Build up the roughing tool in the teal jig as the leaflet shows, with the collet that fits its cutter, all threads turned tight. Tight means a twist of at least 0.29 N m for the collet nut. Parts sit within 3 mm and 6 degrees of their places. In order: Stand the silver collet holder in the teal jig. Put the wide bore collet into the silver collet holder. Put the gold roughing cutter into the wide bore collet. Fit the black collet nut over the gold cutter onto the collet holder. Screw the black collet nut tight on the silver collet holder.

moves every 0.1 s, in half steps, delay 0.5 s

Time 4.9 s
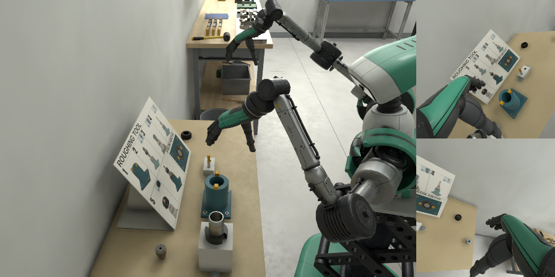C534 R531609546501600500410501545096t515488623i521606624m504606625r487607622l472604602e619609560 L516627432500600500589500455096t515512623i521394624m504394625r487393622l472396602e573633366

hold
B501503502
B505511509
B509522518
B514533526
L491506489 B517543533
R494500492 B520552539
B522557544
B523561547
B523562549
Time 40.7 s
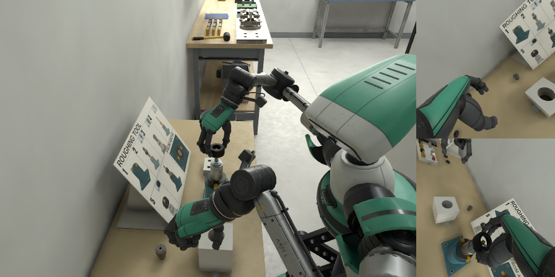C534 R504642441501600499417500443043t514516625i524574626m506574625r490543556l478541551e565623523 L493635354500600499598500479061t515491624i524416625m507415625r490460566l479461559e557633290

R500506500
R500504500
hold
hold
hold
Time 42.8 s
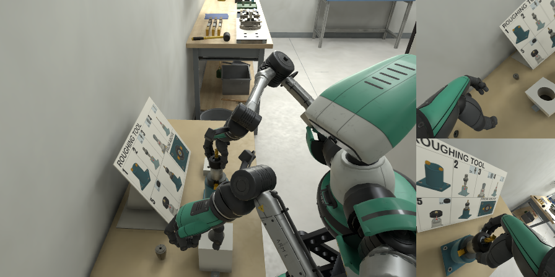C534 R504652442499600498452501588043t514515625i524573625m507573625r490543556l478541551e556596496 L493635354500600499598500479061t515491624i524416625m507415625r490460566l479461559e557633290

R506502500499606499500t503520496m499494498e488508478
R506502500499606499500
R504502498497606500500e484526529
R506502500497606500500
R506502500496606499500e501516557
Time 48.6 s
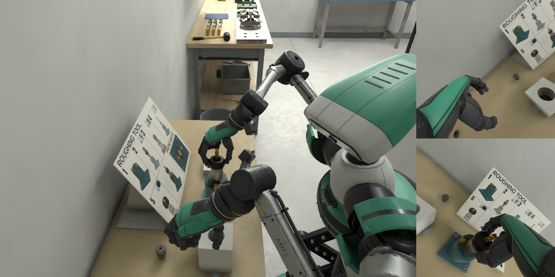C534 R505652442501600499401501512044t514517624i524577625m506575626r490540566l479539559e570605517 L493635354500600499598500479061t515491624i524416625m507415625r490460566l479461559e557633290

R500500500500536500500e489486465
R500500500500536500500i498491498m500493498r500501497l500500498
R500500500500542497500
R499502501499566499500r500501497l500500498
R499502501499592499500e469498437
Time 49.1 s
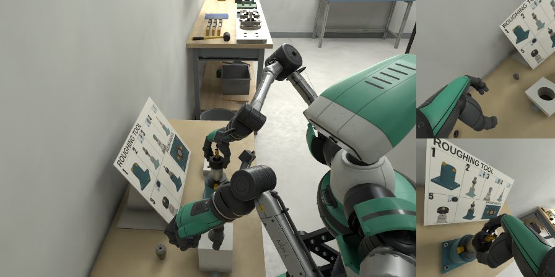C534 R505652442500600500434500575042t513517624i524575626m506574625r490540561l479540555e561594499 L493635354500600499598500479061t515491624i524416625m507415625r490460566l479461559e557633290

R499502501499606499500e471498431
R499502501500610497500t505520496m500494498r499501499l500501499e476502438
R500502503499610499500
R500502503499610499500e482508464
R499502504499610499500e489504473
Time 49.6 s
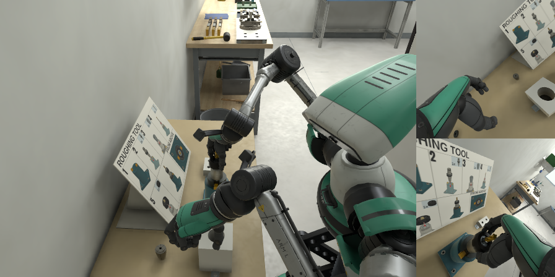C534 R505652442499600500475500597043t514516624i524574625m506573625r490541557l479540552e557591490 L493635354500600499598500480061t515491624i524416625m507415625r490460566l479461559e557633290

R500502503499610499500
R500502506499610499500e484526532
R500502506499610499500
R500502506497610500500e503518561
R500502506497602500500e512520572
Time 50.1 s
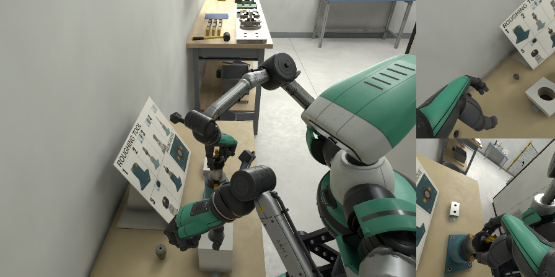C534 R505652441500600500567500574043t514516624i524574625m506573625r490542556l478541551e551592476 L493635354500600500598500480061t515491624i524416625m507415625r490460566l479461559e557633290

R502500507499566499500
R502500507499526499500
R502502504
hold
R501498501500500500500
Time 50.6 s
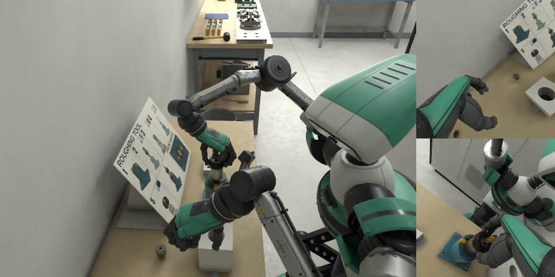C534 R505652441500600501599500484043t513516624i523574625m506573625r490542556l478541551e549596482 L493635354500600500598500479061t515491624i524416625m507415625r490460566l479461559e557633290

Rt507519497r500501499
hold
hold
R503502506499492501500t505517498i499492499m500494499
R503502506499476501500t502507499i500497499m500498499
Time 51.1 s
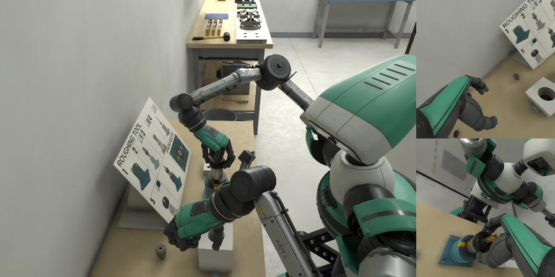C534 R505652441500600500594500465043t513517624i523575625m506574625r490542556l478541551e550598488 L493635354500600500598500479061t515491624i524416625m507415625r490460566l479461559e557634290

R503502506500442500500t499500500i500501500m500501500
R503502506500410500500t499499500e482504461
R503502503500394500500t500499500i500502500m500501500e499478443
R501500499500390500500t499499500i500503500m500502500e517458436
R501498499503390500500t499497500i500505500m500505500r500500501
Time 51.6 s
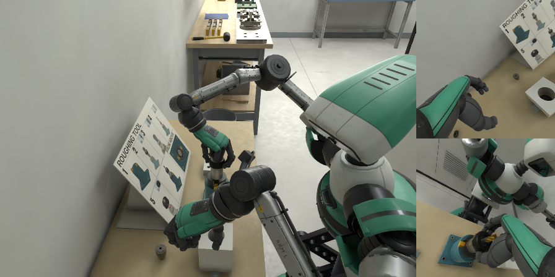C534 R505652441500600500595500469043t515516624i523575625m506573625r490543556l478541551e550598488 L493635354500600500598500479061t515491624i524416625m507415625r490460566l479461559e557634290

R503498500503390500500t500496500i500506500m500507500r500500503l501498503e519476485
R501498501500388500500r500499504l500498505
R499498501500388500500t501500500r500498507l500498504e526478522
R500498500501390501500m501501500r500499504
R501498499501392501500r500500504l501500502
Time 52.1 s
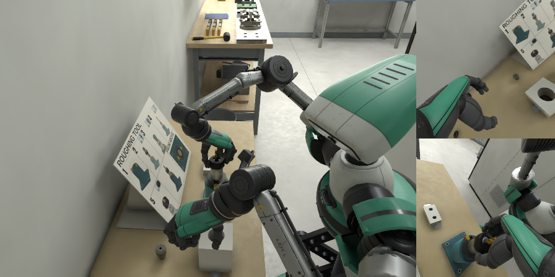C534 R505653442500600500587500550050t514512625i523577625m506576625r490543556l478541551e549594477 L493635354500600499598500479061t515491624i524416625m507415625r490460566l479461559e557633290

R500500497501392501500t500501500r500500502e534494560
R499498499501392501500r500500502l501500502
R500498500501392501500r500500502l500500502
R500498500501392501500r500500502e527544603
R500498500501392501500r500499501l500500502
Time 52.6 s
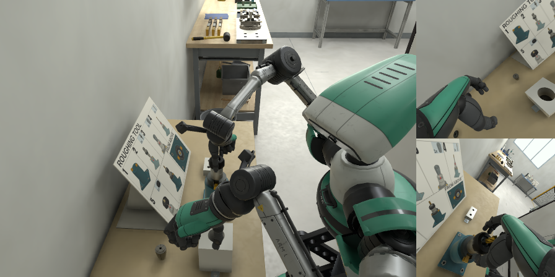C534 R505653442500600500505500600057t515510625i523583625m506583625r490541563l478539556e555589480 L493635354500600500598500479061t515491624i524416625m507415625r490460566l479461559e557633290

R500500500500392500500
R500500500500392500500
R500500500500392500500e539570578
R500500500500392500500
R500500500500398500500
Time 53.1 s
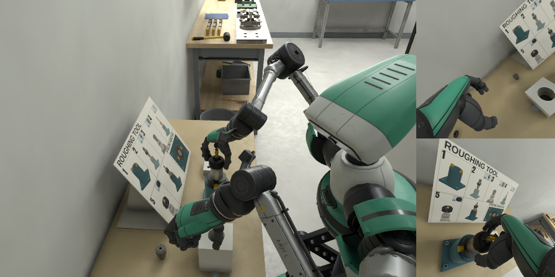C534 R505652441500600501419500558057t515511625i523583625m507583625r490541566l478539559e563593500 L493635354500600500598500479061t515491624i524416625m507415625r490460566l479461559e557634290

R499500501497436500500
R499500501497476500500
hold
hold
R501500499499510499500t500503500i500497500m500497500
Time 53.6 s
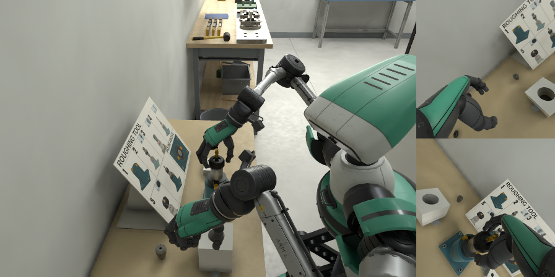C534 R505653441500600501407500464057t515511625i523583625m507583625r490540566l479539560e572610521 L493635354500600500598500479061t515491624i524416625m507415625r490460566l479461559e557634290

R500500500499524499500t500508500i500491500m500492500e501482493
R501500501499556499500t500512500i500488500m500488500
R503500500499588499500t500511500i500488500m500488500
R501500499499606499500t501500500i500499500m499500500e473432441
R500500500500610500500t502506499i499497499m499497498r500500499l500500499
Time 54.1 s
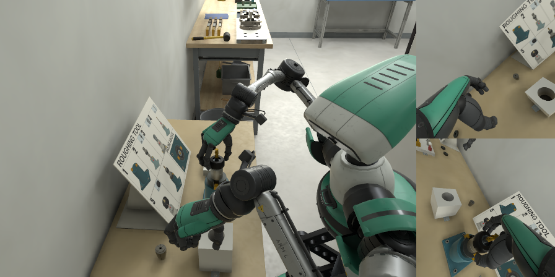C534 R505653441499600500415499447057t515511625i523583625m507583625r490540566l479539560e573615524 L493635354500600500598500479061t515491624i524416625m507415625r490460566l479461559e557634290

R501502501500610500500t503514497i499494498m499494497r500500497l501500497
R503500500500610500500t504518496i499492498m500492497e458442405
R500500500501610499500m500493499r500500497l501501497
R500500500501610499500t503518497i499490499m500492499r500500497l501500497e459466403
R500500500500610500500l501500498
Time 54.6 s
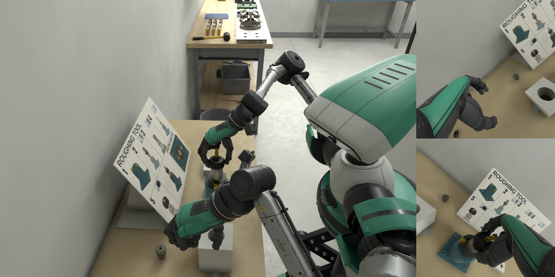C534 R505653441500600499401500511045t513516625i524576626m506576626r490540566l479539560e570605517 L493635354500600499598500479061t515491624i524416625m507415625r490460566l479461559e557633290

R501500501500612500500r500500497l500500498
R500502503499612499500e466502432
R500502503500610497500m500494498r500501497l500500498
R500502503500610497500e475510454
R500502503499610499500t504520497i498493499l500501498e485506461
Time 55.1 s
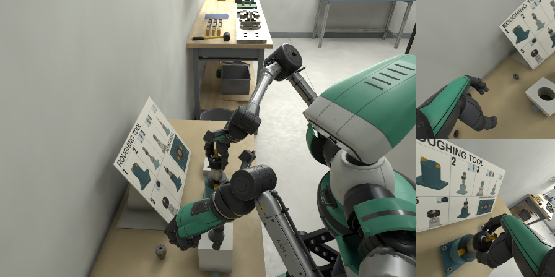C534 R505653442500600500455500589043t514517624i524575625m506574625r490540561l479539555e560592494 L493635354500600499598500479061t515491624i524416625m507415625r490460566l479461559e557634290

R500502503499610499500e491504475
R502502504497610500500t505520497r499501499
R500502506497610500500e481530534
R500502506497610497500m501495499r500501499l500501499
R500502506497610497500
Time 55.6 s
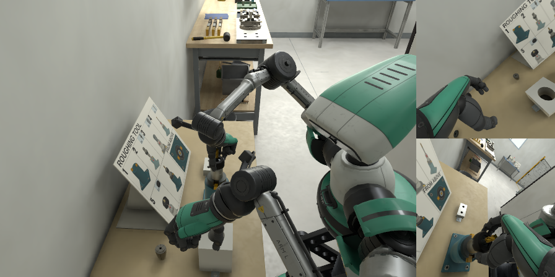C534 R505653442500600501551500586043t513516624i524574625m506573625r490540558l479539553e551592478 L493635354500600500598500480061t515491624i524416625m507415625r490460566l479461559e557633290

R500500506497604500500e514512566
R503500506497568500500t507520496r499501499
hold
R502502504
hold
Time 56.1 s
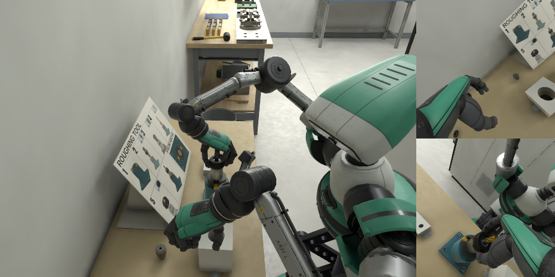C534 R505653441500600501600500504043t513516624i523574626m506573625r490542557l478541551e548596480 L493635354500600500598500479061t515491624i524416625m507415625r490460566l479461559e557634290

R501498501
Ri499491498m500493498r500501500
hold
hold
R501498501
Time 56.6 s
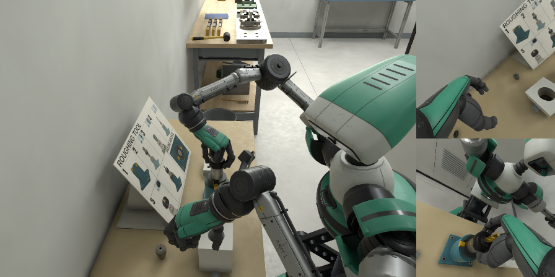C534 R505653441500600500594500465043t513517624i523575626m506574625r489542556l478541551e550598489 L493635354500600500598500479061t515491624i524416625m507415625r490460566l479461559e557634290

hold
hold
hold
R503500503500498500500t505518497
R503500506500492500500t502509499i499496499m500497499
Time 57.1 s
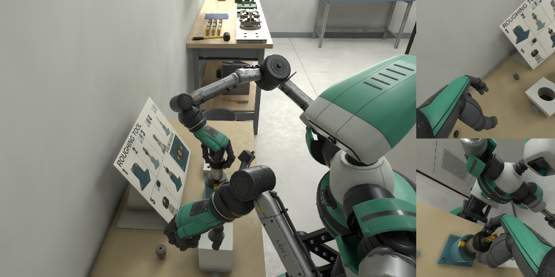C534 R505652441500600500594500465043t514517624i524575625m506574625r490543556l478541551e550598488 L493635354500600500598500479061t515491624i524416625m507415625r490460566l479461559e557634290

R503502508500478500500t499500500i500501500m500501500
R503502508500444500500t500499500
R503502506501410499500t501499500i500502500m500501500e482504458
R501500499503394500500t501499500i500503500m500501500e497478436
R501500496503390500500t500498500i500504500m500503500e515460435
R503498497501390499500t499496500i500505500m500506500r500500503l501498502e522462457
R503498500501390499500m501506500r500500504l501498505
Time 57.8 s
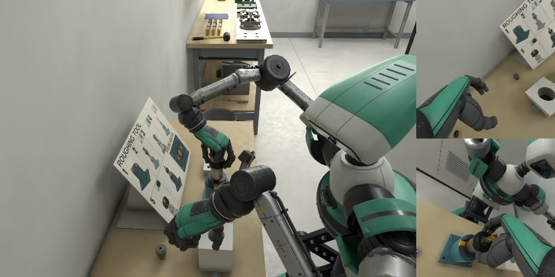C534 R505653441500600500596500472045t514516624i523576625m505575625r490543556l478541551e550598488 L493635354500600500598500479061t515491624i524416625m507415625r490460566l479461559e557634290

R500498500500390500500r501496505l501498505e521480507
R500500500501390501500t500501500r500498505
R499500499501390501500r500500503l500500502
R499496499501392501500r500501503l500500502e532486550
R501498499501392501500r500500502
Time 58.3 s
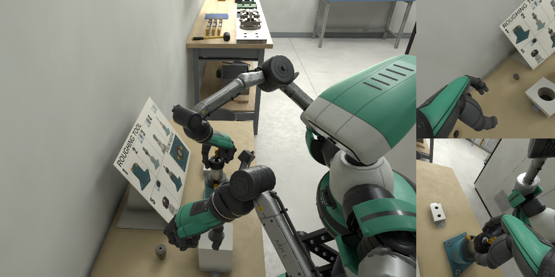C534 R505653442500600500581500558053t515511625i523580625m506579625r490543557l478541551e550593475 L493635354500600500598500479061t515491624i524416625m507415625r490460566l479461559e557634290

R501498499501392501500l500500502e537500571
R500500500500392500500r500499501
R500498500500392500500r500499501e525544601
R500498500501392501500r500500501
R500498500501392501500r500500501
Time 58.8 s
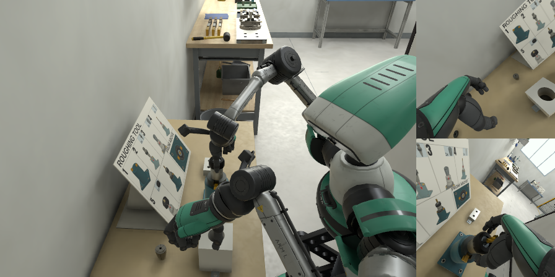C534 R505653442500600500494500600057t515511625i523582625m506583625r490541563l479539557e557589483 L493635354500600500598500479061t515491624i524416625m507415625r490460566l479461559e557634290

R500500500500392500500
R500502500500392500500e537572577
R500502500500392500500
R500500500500400500500
R499498501499436499500
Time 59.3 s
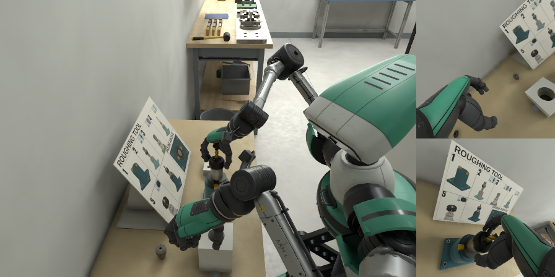C534 R505653442500600500413500549057t515511625i523582625m506583625r490540565l478539559e565596506 L493635354500600500598500479061t515491624i524416625m507415625r490460566l479461559e557633290

hold
hold
R501500499
hold
hold
